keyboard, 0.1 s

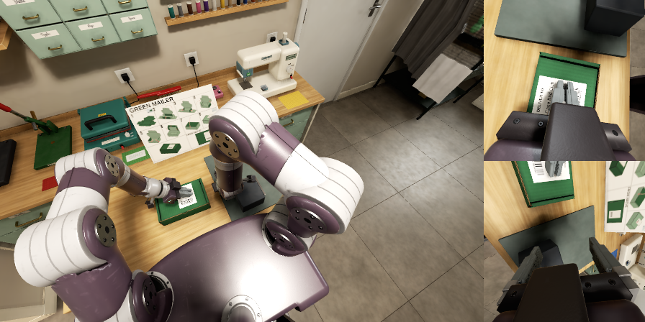R -77 691 337, -19 87 45, -34 -49 80, 94. L -237 792 335, 54 81 23, 40 -1 -92, 7. Base. Camera 874, 0 84 54, 100 0 0

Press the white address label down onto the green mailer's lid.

L> d3 r3 s7 z2
